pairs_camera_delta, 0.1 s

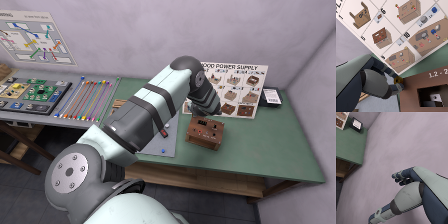R 520 277 55, 0 62 79, 69 -57 45, 81, tips 13 -10 103, 18 89 104, 3 90 105, -11 90 102. L 136 9 843, -2 59 81, 17 80 -58, 5, tips 12 -26 104, 14 -50 106, 6 -38 59, -9 -35 52. Base. Head 43 52. Camera 764, 0 -62 -79

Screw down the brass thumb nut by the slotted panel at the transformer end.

R: position x=+0 y=+0 z=+0 | L: position x=+0 y=+0 z=+0 grip=-5 thumb thumb_x=-2 thumb_y=-14 thumb_z=-3 index index_x=+2 index_y=+12 index_z=-4 middle middle_x=+0 middle_y=+0 middle_z=+0 ring ring_x=+0 ring_y=+0 ring_z=-1 | base forward=+0 left=+0 turn_left=+0.0
